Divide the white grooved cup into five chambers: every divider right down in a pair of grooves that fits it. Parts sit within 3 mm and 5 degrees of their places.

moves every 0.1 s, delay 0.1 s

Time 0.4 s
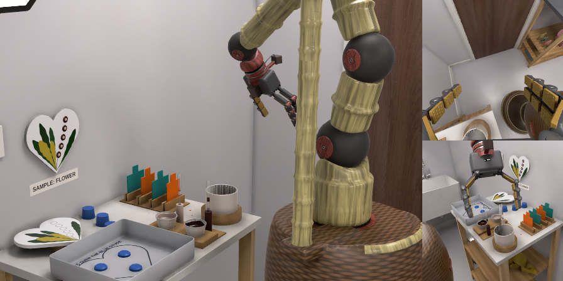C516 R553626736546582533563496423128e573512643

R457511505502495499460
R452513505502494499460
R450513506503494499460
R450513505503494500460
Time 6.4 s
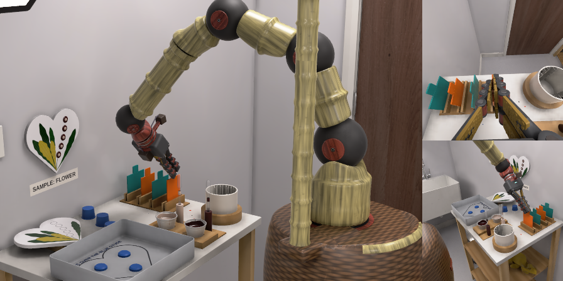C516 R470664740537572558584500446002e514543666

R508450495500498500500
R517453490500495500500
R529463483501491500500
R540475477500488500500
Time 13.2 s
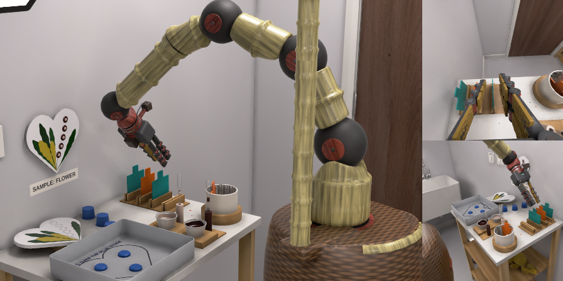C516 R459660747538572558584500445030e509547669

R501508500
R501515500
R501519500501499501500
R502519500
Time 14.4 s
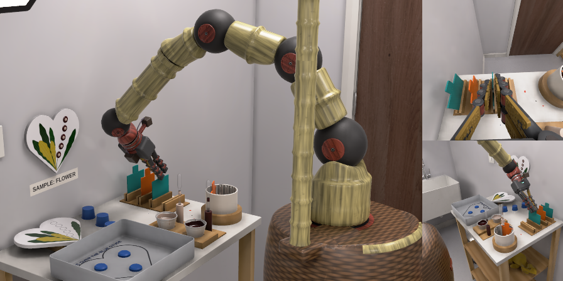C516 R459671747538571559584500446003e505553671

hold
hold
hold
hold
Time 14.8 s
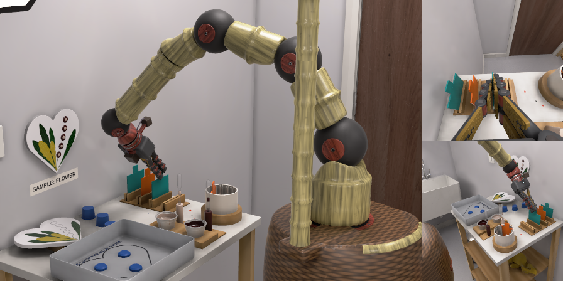C516 R459671747538571559584500446002e505553671

hold
R501492500
R501483500500500501500
R501468500
R502456500
R507448497500499501500
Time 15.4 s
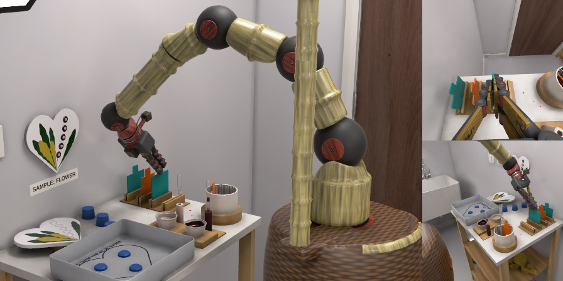C516 R459663747538572559584500446002e509547669

R514448493500498500500
R526454487500496499500
R536464481500493499500
R544476477500492500500
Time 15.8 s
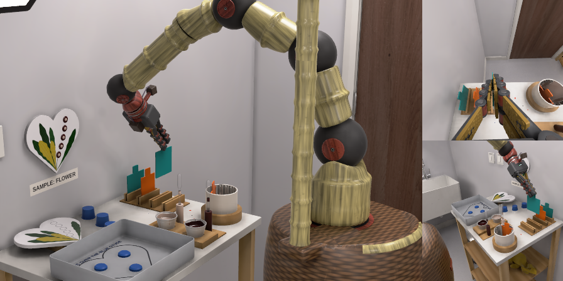C516 R466643744534572561587501451002e524532662

R548485475500491500500
R549493475499491499500
R549497475499491499500
R549500475500491499500
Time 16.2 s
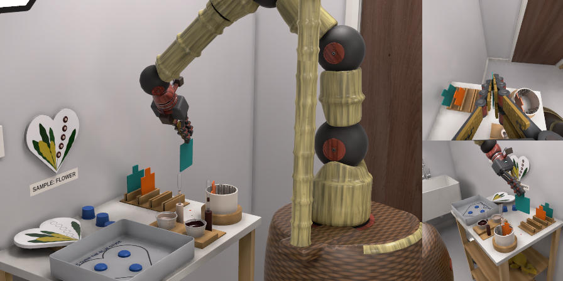C516 R486638733525572565593501464002e544521651

R548501475500491499500
R543504477499492499500
R536505481499494500500
R525506488499496500500
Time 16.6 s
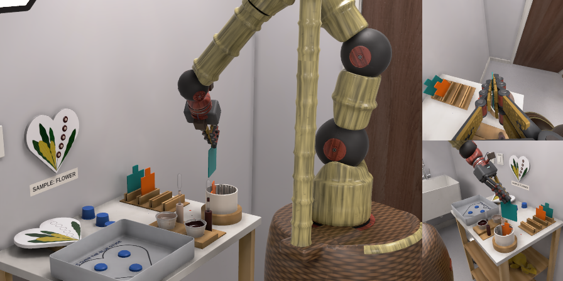C516 R505640723516572568597501476002e562517643

R514505493
R506503497
hold
hold
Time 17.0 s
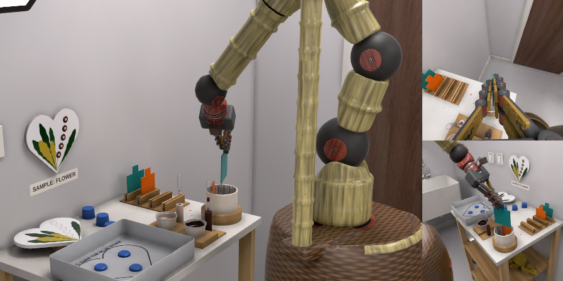C516 R510642720515572568598500479002e564516642

hold
hold
hold
R502503499500499500500
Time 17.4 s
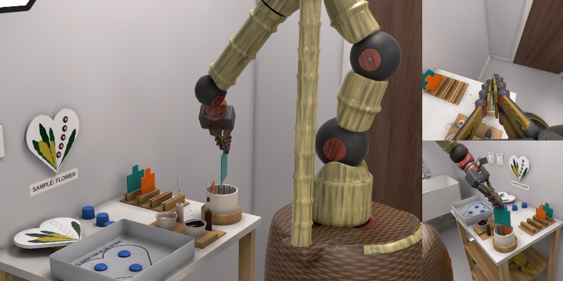C516 R510642720515572568598500479002e564516641

R503508499
R503512499
R502513500
R502513500
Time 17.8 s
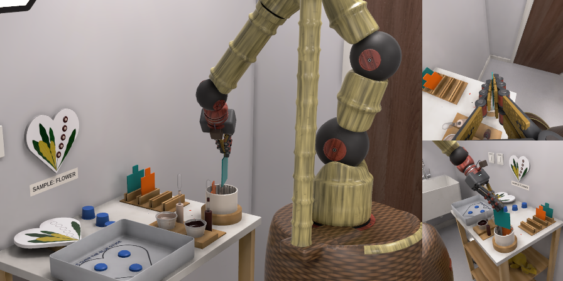C516 R510646720514572568598500480002e562518643

R502511500
R502510499
R501510499
R501512500
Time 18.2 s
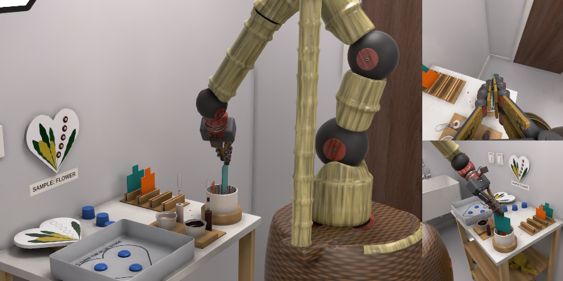C516 R510651720514572568598500480002e558520644

R501517500500500500500
R501524500
R502528500
R502529501
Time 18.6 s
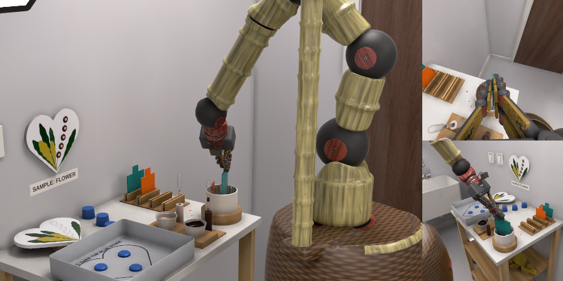C516 R510657720515571569598500479002e554523646

R502528501
R502524500
R502521500
R502516500
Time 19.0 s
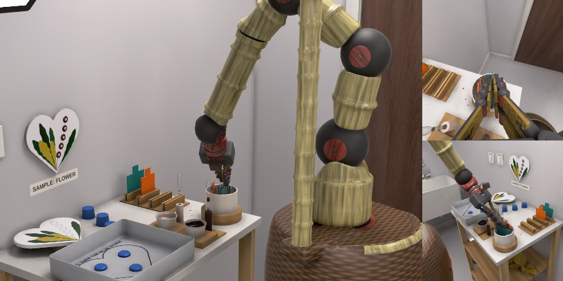C516 R510669720515571569598500479002e546530650

R502512500
hold
R502506500
hold
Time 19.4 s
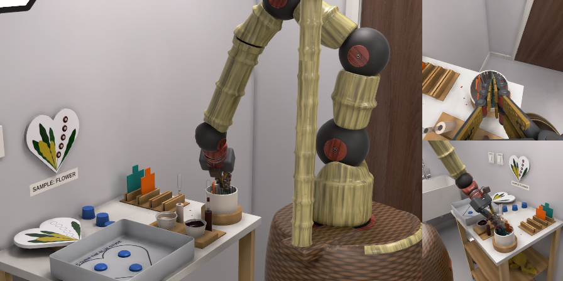C516 R510671720514571569598500480002e544531651

hold
R502503500
R502500500499500500510
hold
hold
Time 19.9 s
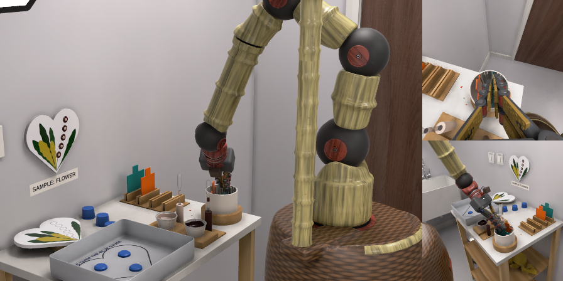C516 R510671720515571569598499479002e544531651

R503499500500500501505
hold
hold
R501498500
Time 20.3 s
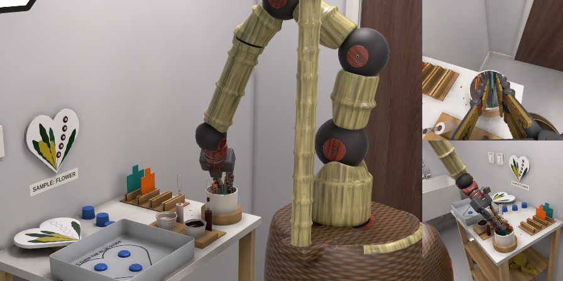C516 R510672720514571569598500479015e545531651

hold
hold
hold
R502493500
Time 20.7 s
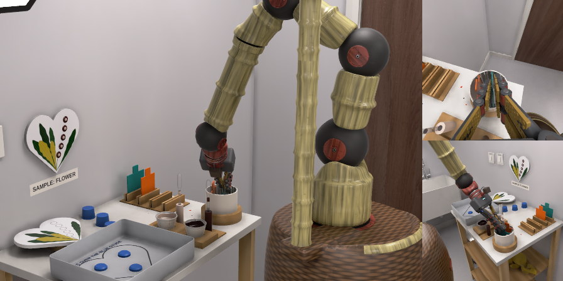C516 R510672720514571568598500479008e545531651

R501487500500500500522
R498478501e513492493
R493473504500501500500e512491494
R481475512500503500500e496495502
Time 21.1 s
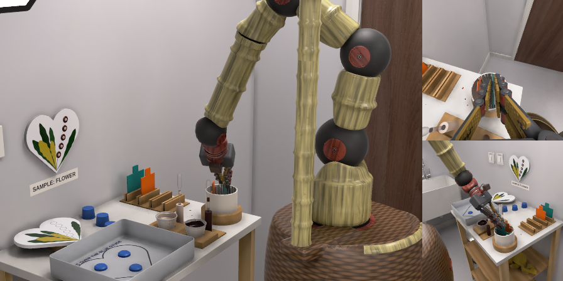C516 R509667720514571569598500479008e548528649

R466481520500505500500
R457491525500507499500
R453495527500507500500
R453497527501507500500
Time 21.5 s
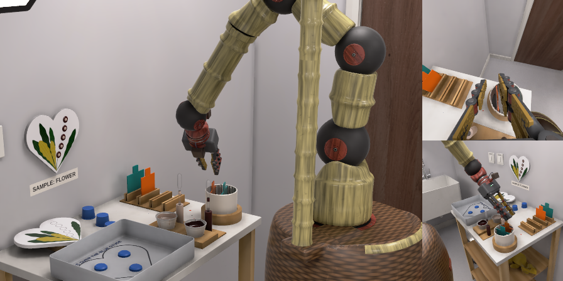C516 R494659729521572567596499471030e537530655

R454497527501506501500
R454498526501506501500
R454498527501507501500
R453500527501507500500
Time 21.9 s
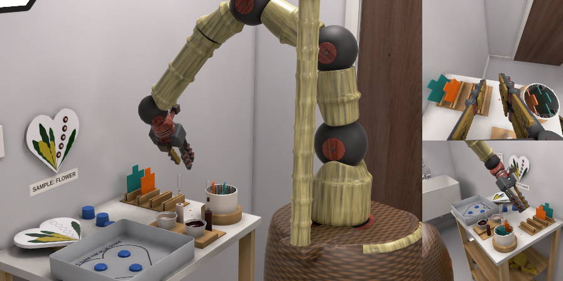C516 R473659741528571564592499461030e521539663

R452500528501506501500
R453500528501506501500
R455499527501506501500
R459499523501505501500
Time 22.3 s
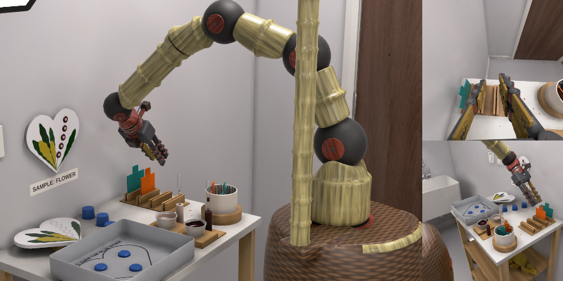C516 R452660753535571561587499452030e505553672

R465499520502504501500
R476498514502503501500
R487498508
R496497504501500501500
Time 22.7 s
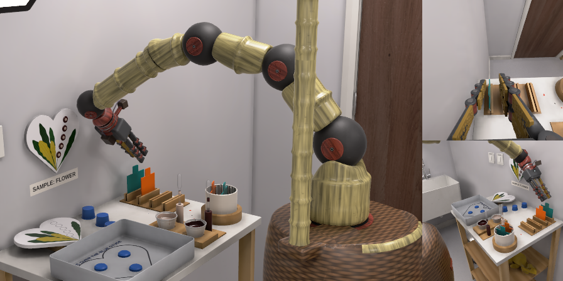C516 R439660760539571559584500446030e496564676

hold
hold
hold
R500503500500500500487
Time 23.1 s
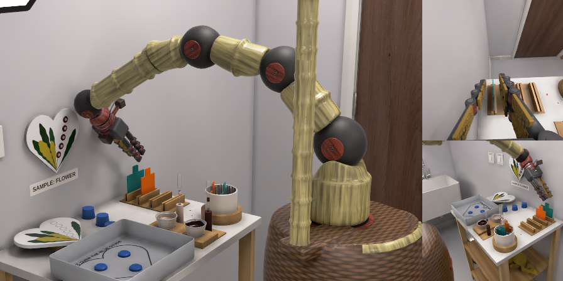C516 R438660761538570560584500446030e496564677

R500508499
R501514499
R501518499499500500500
R502518500
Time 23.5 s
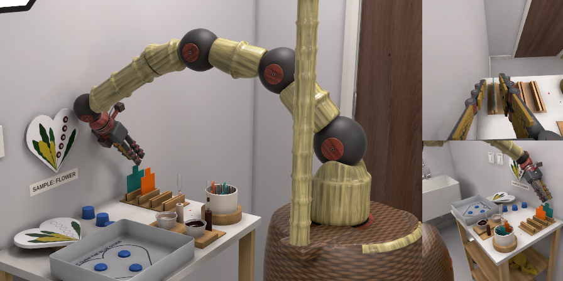C516 R437665761539570560584500446029e494568677

R502514500500500500484
R502508500
R502504499
R502501499
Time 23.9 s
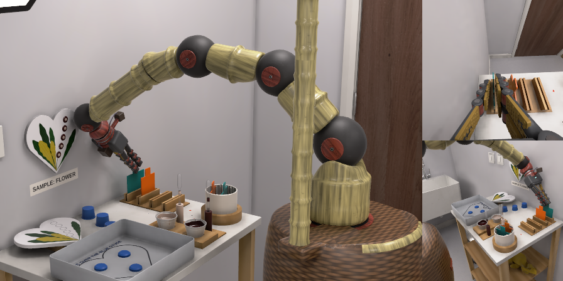C516 R437671761539570559584499446012e493570678

hold
R502498500500500501488
hold
R502498499500500500500
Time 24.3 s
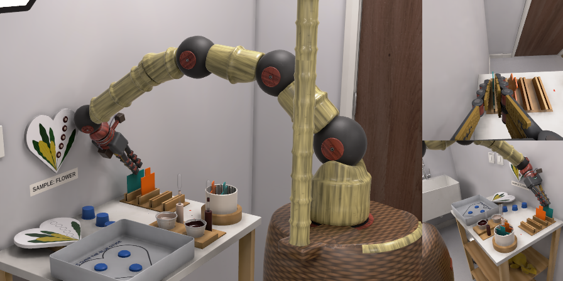C516 R438671761538571559584500446005e493570678

hold
hold
R501498500
hold
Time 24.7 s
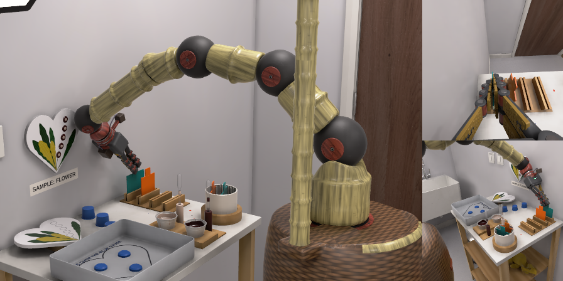C516 R438671761539571559584500446002e493571678

hold
R501491500
R501482500
R501467500
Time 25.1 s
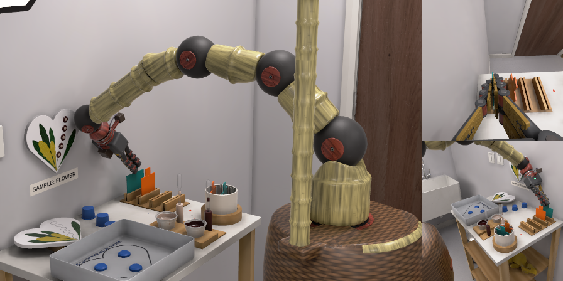C516 R438671761539570559584499446002e493570678

R502455500
R504446499500500501500
R508445496500499500500
R518450490500498500500
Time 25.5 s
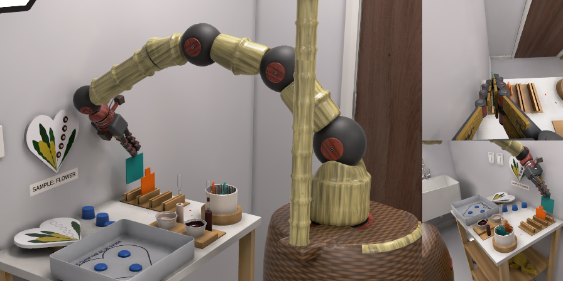C516 R438651760538571560584500446002e499557675

R528461484500496500500
R538476478500495500500
R545489474500494499500
R549497472499494499500
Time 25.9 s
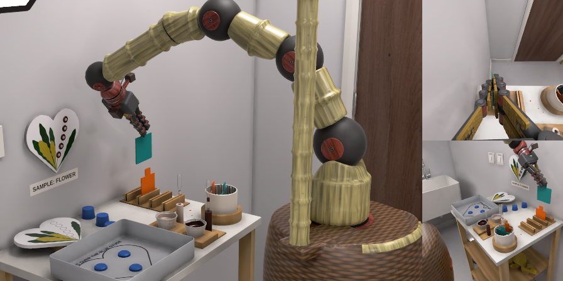C516 R451638753533571562588501452002e514539666

R549498472499494499500
R549498472499493500500
R549498472499493500500
R549498472499494499500
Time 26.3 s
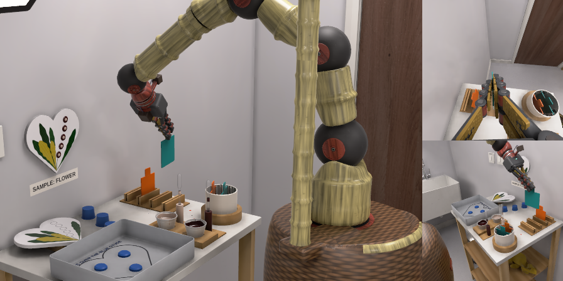C516 R471638741526571566593501463002e533527657

R549499472500494499500e540486479
R548500472500493499500
R548501473499494500500
R542501476499495500500
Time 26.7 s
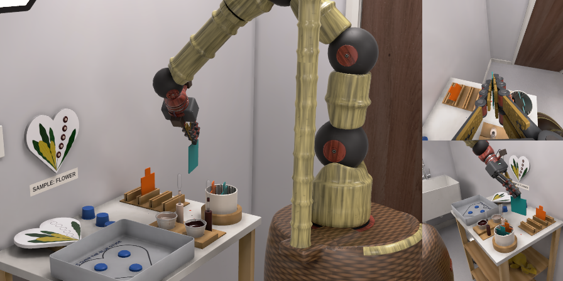C516 R489638730520570568596500471002e547522649

R536505480499496499500
R524506487500497499500
R514506492500498500500
R506503496
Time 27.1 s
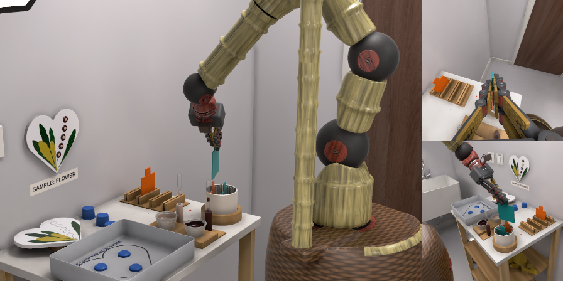C516 R504640722515571569598500478002e561519643

R503500499499500500500
hold
hold
R503502499501500500500
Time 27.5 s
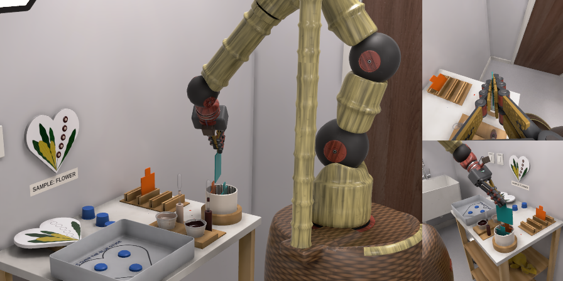C516 R505642721515571569598500479002e562519642

R503507499
R503512499
R502514500
R502513500
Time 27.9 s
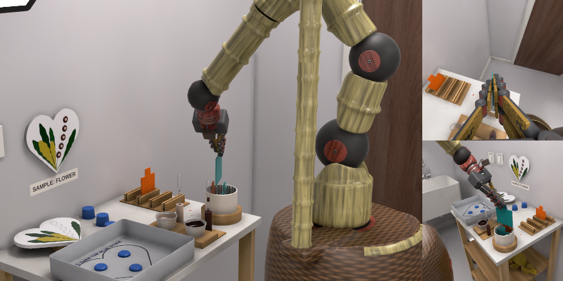C516 R506646721515570569598499479002e559521644

R502511500
R502510499
R501510499
R501512500
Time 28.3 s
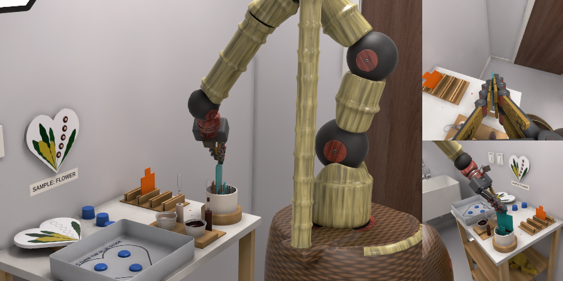C516 R506651721515570569598500479002e556523645

R502516500
R502521501
R502523501
R502520501
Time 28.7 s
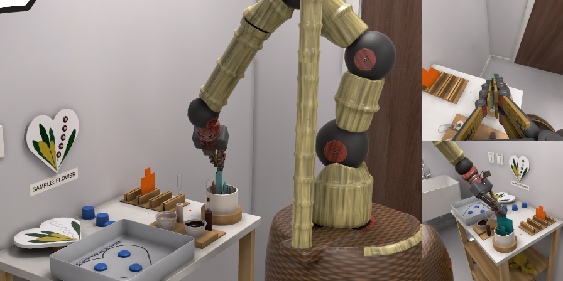C516 R505658721515570569598500479002e551526647

R502514501
R502508500
hold
hold
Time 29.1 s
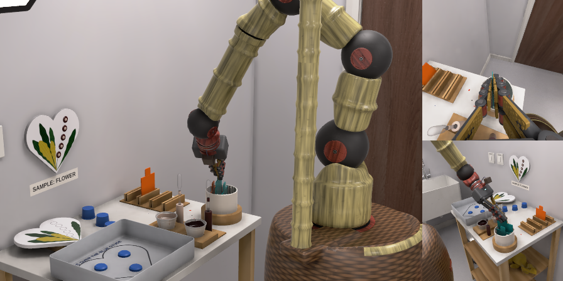C516 R505662721515570569598499479002e548528648

hold
R502500501500500501510
hold
R502496501
R502489501
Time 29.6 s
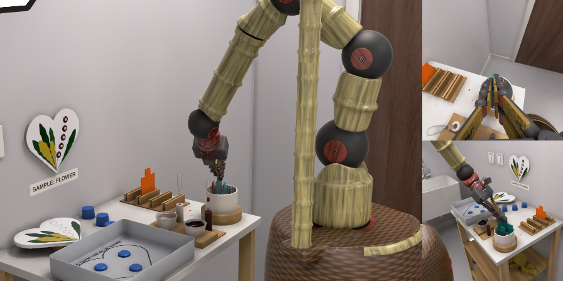C516 R505663721515570569598500479002e549528648

R501481501500503500504
R501476500500507500500
R500478502500512500500
R499485505500517500500
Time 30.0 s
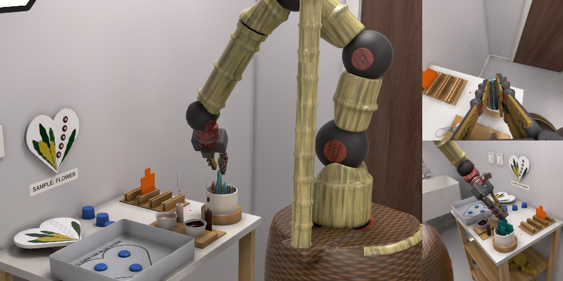C516 R505655721519571568596500473016e551524647

R499493507500519500500
R499499508500520500500
R501505505500517500500
R502511502501513500500
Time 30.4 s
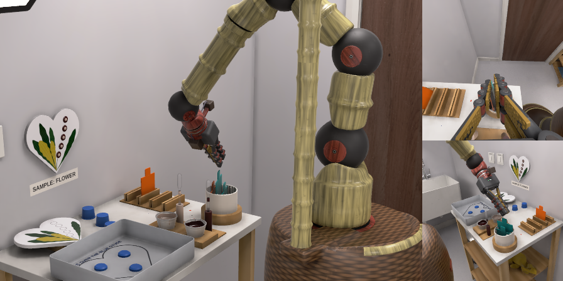C516 R504653724537571560585500447007e541527653

R503515500501507500500
R502516500500503500500
R502518500
R502518500
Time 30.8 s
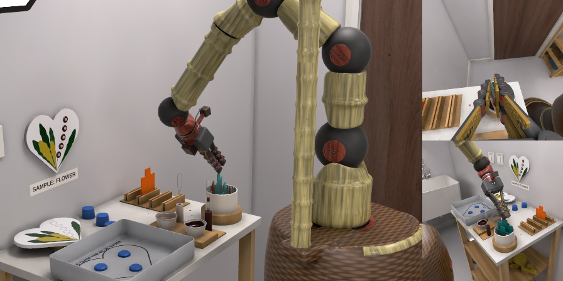C516 R504659724543570556579500439006e535531656

R502517500
R502515500
R502511500
hold
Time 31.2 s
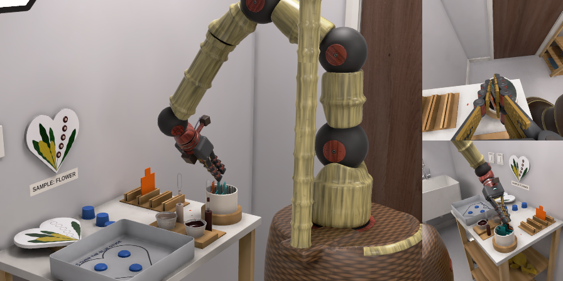C516 R504665724544570556579500439006e532534657

hold
hold
R502499500
R501493500500499501524
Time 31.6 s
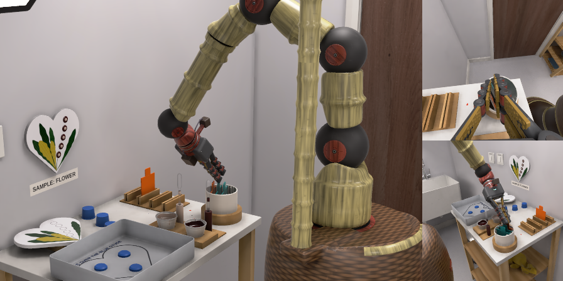C516 R504665724543570556579500439006e532534657

R493485505
R481479510
R468482517500499500500
R458489523500498500500
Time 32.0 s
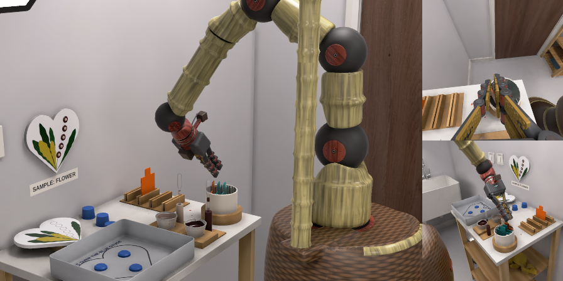C516 R500661727542571557580500440007e532533657

R453496526
R453499526500498501500
R454500526500497501500
R454499526
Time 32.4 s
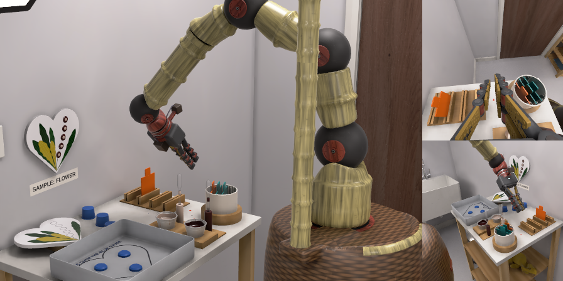C516 R478659738541571557581499442017e519541665

R453500525501497501500
R454501524
R459501522500497501500
R466500519
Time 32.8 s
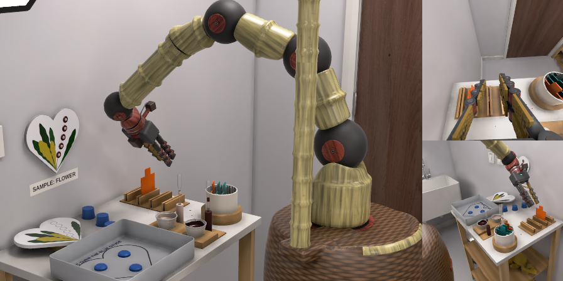C516 R461659748540571558582500443030e509548669

R477499513
R487498507
R495497503
hold
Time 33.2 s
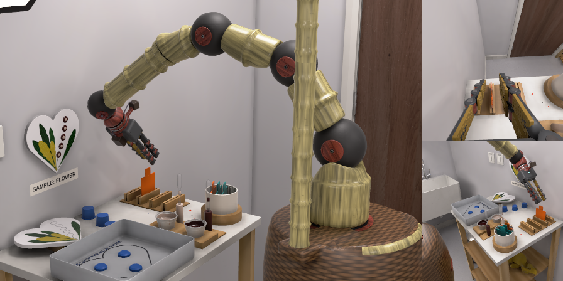C516 R449660754539571558583500445030e503555673

R501499500
hold
hold
hold
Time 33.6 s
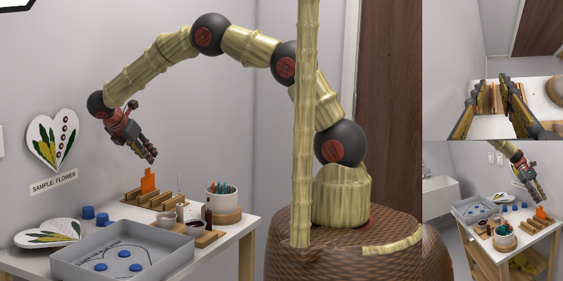C516 R448660754539571559584500445030e503556673

R502502499500499500487
R502507499
R502515499
R501519500
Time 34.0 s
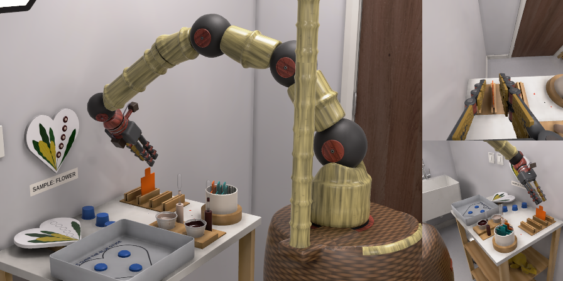C516 R449663754538571559584500446027e502557673

R501518500
R501514500500499501492
R502509500
R502504500
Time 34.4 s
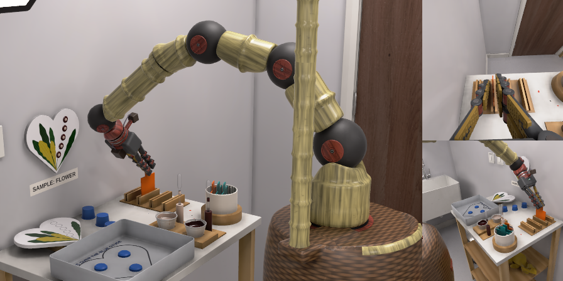C516 R448671754538571559584500446012e500561674

R501500500500500500500
R501499500
hold
R502498499500500500488
